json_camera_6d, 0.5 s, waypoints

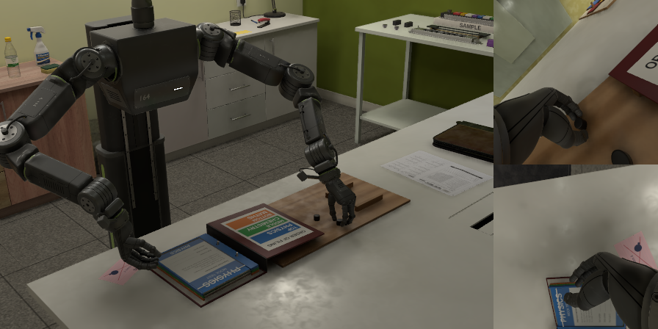R -218 225 1501, 93 37 1, -34 83 43, 18, tips 12 24 105, 18 54 105, 4 55 105, -11 55 102, -23 57 92. L 267 160 1821, 3 91 41, -64 -30 71, 23, tips 12 -21 104, 20 -56 106, 5 -58 105, -8 -34 56, -18 -33 50. Base. Camera 920, -3 -91 -41
{"right": {"position": [-0.218, 0.225, 1.501], "rotation": [-0.151, 0.407, -0.901, -0.342, 0.834, 0.434], "gripper": 0.018, "thumb": [0.012, 0.024, 0.105], "index": [0.018, 0.054, 0.105], "middle": [0.004, 0.055, 0.105], "ring": [-0.011, 0.055, 0.102], "little": [-0.023, 0.057, 0.092]}, "left": {"position": [0.267, 0.160, 1.821], "rotation": [-0.765, 0.282, -0.579, -0.643, -0.295, 0.706], "gripper": 0.023, "thumb": [0.012, -0.021, 0.104], "index": [0.020, -0.056, 0.106], "middle": [0.005, -0.058, 0.105], "ring": [-0.008, -0.034, 0.056], "little": [-0.018, -0.033, 0.050]}, "base": [0.000, 0.000, 0.000]}

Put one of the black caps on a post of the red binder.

{"right": {"position": [-0.219, 0.225, 1.501], "rotation": [-0.150, 0.407, -0.901, -0.341, 0.834, 0.434], "gripper": 0.019, "thumb": [0.012, 0.023, 0.104], "index": [0.018, 0.054, 0.105], "middle": [0.004, 0.056, 0.105], "ring": [-0.011, 0.055, 0.102], "little": [-0.024, 0.057, 0.092]}, "left": {"position": [0.267, 0.160, 1.821], "rotation": [-0.765, 0.282, -0.579, -0.643, -0.295, 0.706], "gripper": 0.010, "thumb": [0.012, -0.022, 0.104], "index": [0.020, -0.046, 0.105], "middle": [0.005, -0.048, 0.105], "ring": [-0.009, -0.034, 0.056], "little": [-0.018, -0.033, 0.051]}, "base": [0.001, -0.001, 0.000]}
